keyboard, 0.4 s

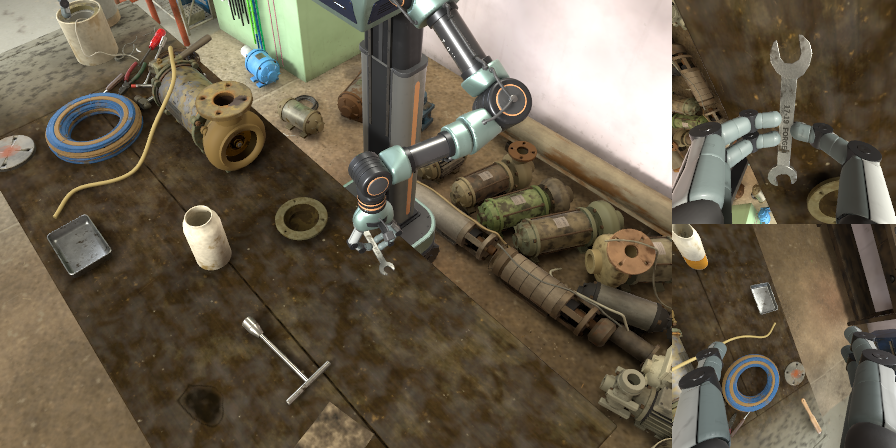R -679 600 1073, -20 81 -55, -85 -42 -31, 126, tips 0 -75 146, 12 74 147, -12 74 147. L 34 1044 741, 4 100 -3, -92 3 -38, 9, tips 0 15 130, 12 -11 131, -12 -11 131. Camera 1106, -4 79 61, 100 5 0

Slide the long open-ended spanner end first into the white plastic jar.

L> a51 r73 s16 k3 e10 j9 x9
